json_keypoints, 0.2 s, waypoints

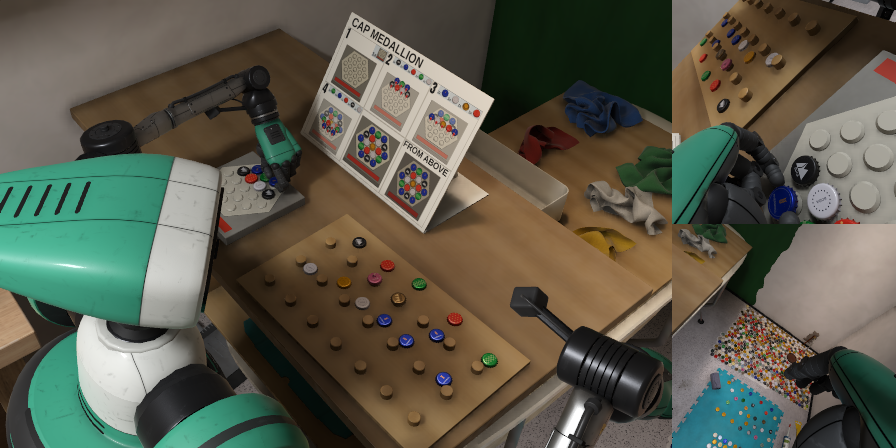R 409 -422 1225, 0 0 -100, 100 0 0, 96, tips 15 -12 123, 21 106 124, 4 106 125, -13 107 122, -28 104 102. L 496 438 891, 0 2 -100, 6 100 2, 13, tips 17 -27 107, 18 -65 108, 6 -44 67, -10 -41 60, -22 -41 53. Base. Camera -70 -586 1914, 41 58 -70, 82 -57 0
{"right": {"points": [408.7, -422.0, 1345.1, 351.0, -421.7, 1225.0, 467.0, -421.7, 1225.3], "thumb": [14.9, -12.0, 123.1], "index": [21.1, 105.6, 124.2], "middle": [3.9, 106.3, 125.3], "ring": [-12.5, 106.7, 121.6], "little": [-28.2, 104.4, 102.2]}, "left": {"points": [495.7, 436.1, 1011.4, 497.0, 454.5, 891.7, 495.0, 422.0, 891.1], "thumb": [17.3, -27.0, 107.0], "index": [17.9, -65.2, 108.2], "middle": [6.3, -43.7, 66.6], "ring": [-9.7, -40.9, 59.6], "little": [-21.6, -40.8, 53.3]}, "base": [0.0, 0.0, 0.000]}

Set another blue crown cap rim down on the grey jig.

{"right": {"points": [408.7, -422.0, 1345.1, 351.0, -421.8, 1224.9, 467.0, -421.8, 1225.2]}, "left": {"points": [494.4, 435.7, 1007.0, 495.4, 448.0, 887.2, 494.2, 428.1, 886.9], "thumb": [17.1, -29.8, 105.5], "index": [18.4, -61.3, 106.7], "middle": [6.2, -43.8, 66.5], "ring": [-9.7, -41.0, 59.6], "little": [-21.4, -40.8, 53.1]}, "base": [0.1, 0.2, 0.000]}
